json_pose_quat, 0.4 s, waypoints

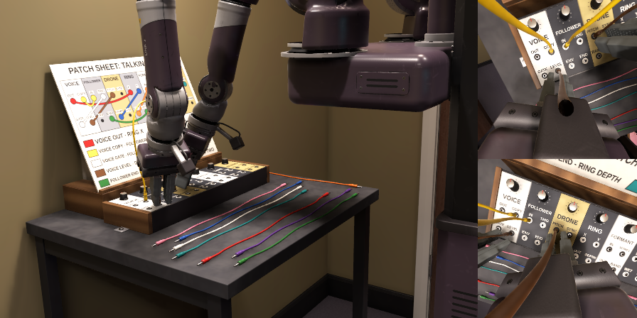R 484 65 69, 33 18 -93, 50 -87 0, 15. L 442 175 68, 33 -19 -93, -49 -87 0, 15. Base. Camera -342 953 409, 58 -78 -24, -80 -59 -3
{"right": {"position": [0.484, 0.065, 0.069], "rotation": [0.048, -0.948, -0.253, -0.186], "gripper": 0.015}, "left": {"position": [0.442, 0.175, 0.068], "rotation": [0.050, 0.949, -0.251, 0.185], "gripper": 0.015}, "base": [0.000, 0.000, 0.000]}

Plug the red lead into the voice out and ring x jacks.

{"right": {"position": [0.403, 0.018, 0.102]}, "left": {"position": [0.403, 0.198, 0.101], "rotation": [0.047, 0.949, -0.250, 0.183]}}
